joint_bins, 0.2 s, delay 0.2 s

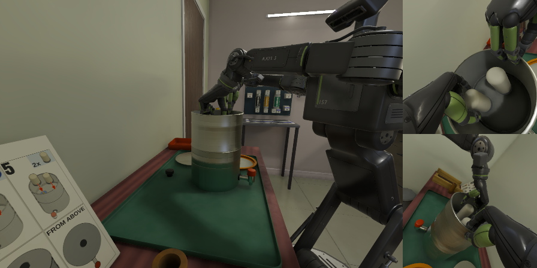R joints 115 76 -110 128 84 -39 17, 436 -198 280, 20 17 -97, 73 63 26, 0, tips 14 41 124, 22 53 126, 5 54 125, -10 43 56, -22 42 51. L joints 93 9 -86 76 81 -60 17, 542 -105 252, 0 0 -100, -61 79 0, 39, tips 15 -9 124, 15 -84 126, 7 -43 70, -10 -41 62, -22 -40 55. Torso joints 467. Base. Camera 766 503 359, -28 -93 -23, -96 28 1

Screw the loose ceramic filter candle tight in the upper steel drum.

128 128 128 128 128 128 128 1 128 128 128 128 128 128 128 128 128 128 128 128 128 128 128 133 110 122 122 105 86 212 104 128 128 128 128 128 128 128 128 128 128 128 129 128 128 129 128 128 128 128
